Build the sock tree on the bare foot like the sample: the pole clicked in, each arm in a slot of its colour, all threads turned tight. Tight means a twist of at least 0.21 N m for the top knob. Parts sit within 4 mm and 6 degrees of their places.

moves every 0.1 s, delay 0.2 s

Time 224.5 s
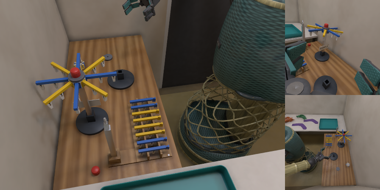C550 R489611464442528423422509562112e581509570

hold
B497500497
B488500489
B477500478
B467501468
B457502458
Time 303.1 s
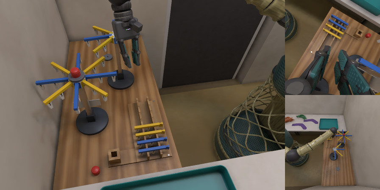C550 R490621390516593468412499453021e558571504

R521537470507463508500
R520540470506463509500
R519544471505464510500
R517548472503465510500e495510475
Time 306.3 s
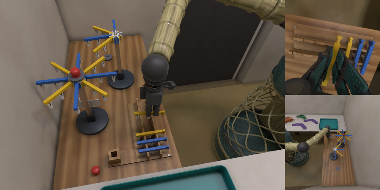C550 R508663366499600500507500400011e551580477

R498461542501531500500
R496463544501534500500
R495464545501536501500
R494466546501536501500
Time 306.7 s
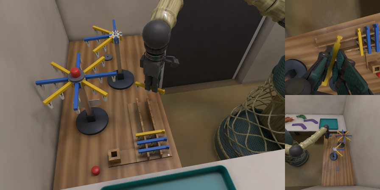C550 R508642385498600500459500409011e556569493

R491468546501537500500
R489469545501537499500
R486471546501538499500
R484472547500538500500
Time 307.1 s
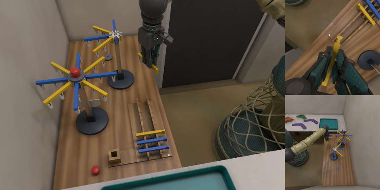C550 R504627406498600502417499444011e564561508

R482474548500536500500
R480476548500535500500
R477479547500533500500
R474482547500531500500
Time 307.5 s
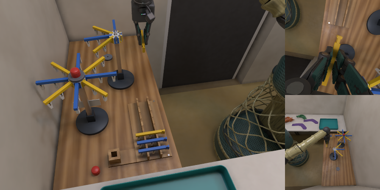C550 R497615427500600502400500497011e571557520

R472486546500527500500
R471493543500523501500
R474503535500518501500
R479512524500513501500
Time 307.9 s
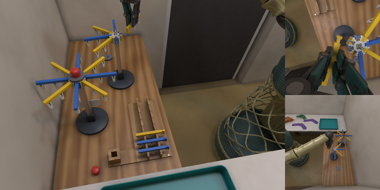C550 R485608447501600500409501541011e575556526

R488515512501507501500
R496513503501503501500
R501506499
R501501499
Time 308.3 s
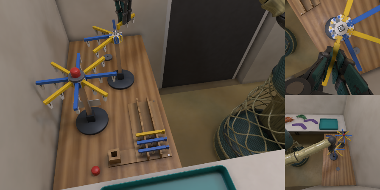C550 R477612457500600500417500556011e574559528

hold
hold
hold
R500500500500499500500
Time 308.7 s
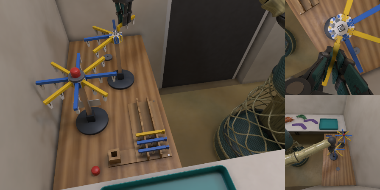C550 R477614457499600500418499557011e574559529

R500501501
R500503501
R500504500
R501505499
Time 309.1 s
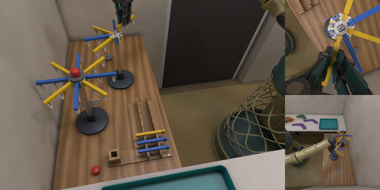C550 R477614457500600500417499556011e574560529

R501505499
R500505500
R500505500
R501505499
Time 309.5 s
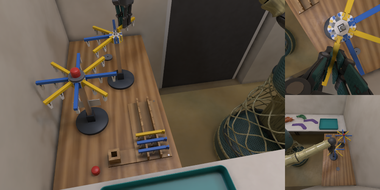C550 R477617457500600500417499556011e574560529

R501505499
R500505500
R500505500
R501505499
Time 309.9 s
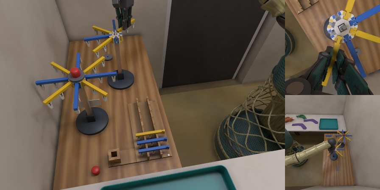C550 R477619457499600500417499556011e574561529

R501506499
R500505499
hold
R500499500
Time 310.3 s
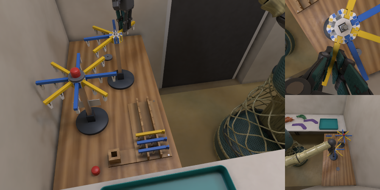C550 R477622457500600500417499556011e574562530

hold
hold
hold
hold
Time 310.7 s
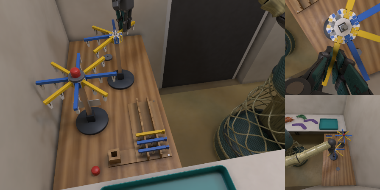C550 R477622457500600500417500556011e574562530

hold
R501500499500500500510
hold
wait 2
R500494499
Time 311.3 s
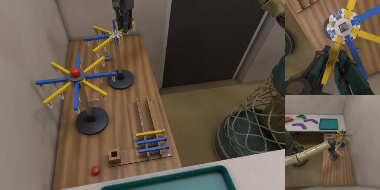C550 R477622457500600500417500556022e574562530

R501483498500498500500
R504474491500495500500
R510472475500489500500
R514477459500484500500
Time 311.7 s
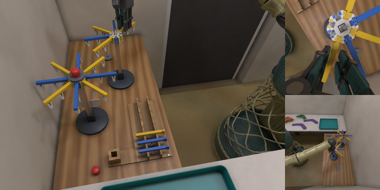C550 R477619457500600500416500555021e574561529

R517489450500479500500
R519499446500475500500
R519507446499473500500
R518512447499470500500
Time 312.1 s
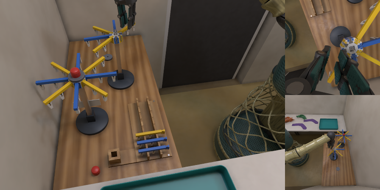C550 R482610441500600500406500534021e572556522

R517517448499468500500
R517520448499467500500
R516522449499466500500
R516525450499464499500
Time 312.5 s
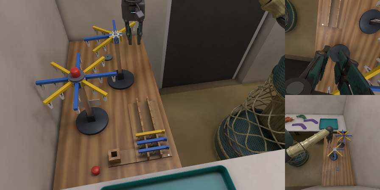C550 R490614421500600500400500495021e567557512

R515528452499464499500
R514529453499465500500
R514531454500465500500
R514533455500465501500
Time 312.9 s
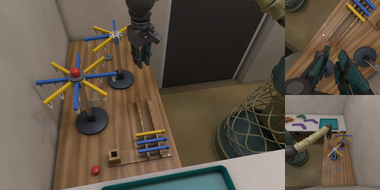C550 R497624398501600499417500444021e561562499

R513535456499467501500
R512537458499469500500
R511539460500471500500
R510541461500473501500
